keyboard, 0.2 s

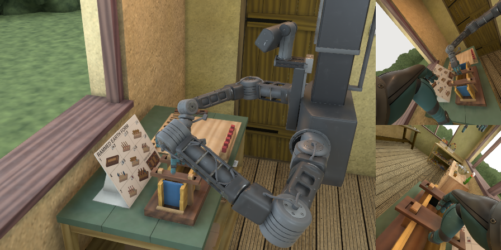R -11 916 1450, 1 100 0, -30 1 -95, 60, tips 15 9 124, 24 84 126, 6 84 125, -10 41 65. L -56 671 1063, -6 97 25, 22 26 -94, 96, tips 15 12 123, 21 -106 124, 4 -106 125, -13 -107 122. Base. Camera 1104, 0 46 89, 100 0 0

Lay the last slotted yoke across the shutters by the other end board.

R> d16 r16 w29 e2 x1
